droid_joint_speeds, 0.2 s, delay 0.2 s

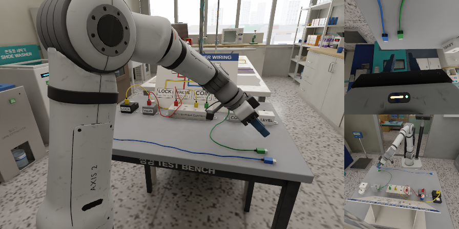R joints 33 8 108 -51 48 -94, 437 -396 87, 2 -70 -71, 100 3 0, 36. Torso joints 215. Camera -117 -192 373, 91 13 -40, 12 -99 -3

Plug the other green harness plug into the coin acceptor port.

[0.00, 0.00, 0.00, 0.00, 0.00, 0.00, 0.67, 0.000]
